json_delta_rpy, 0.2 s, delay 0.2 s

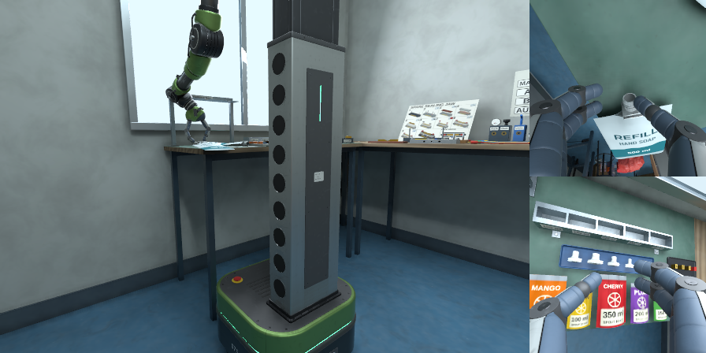R 442 -397 1087, 50 -26 -82, 15 -91 38, 38, tips 0 -28 145, 12 27 147, -12 27 147. L 420 168 859, -18 -1 -98, -36 -93 7, 36, tips 0 28 146, 12 -26 147, -12 -26 147. Base. Camera -774 667 864, 79 -59 -15, -60 -80 -1

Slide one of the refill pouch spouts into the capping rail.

{"left": {"position": {"x": -1.6, "y": -1.3, "z": 0.4}, "rotation": {"roll": -0.3, "pitch": 0.2, "yaw": -0.3}, "grip": 0.30}}
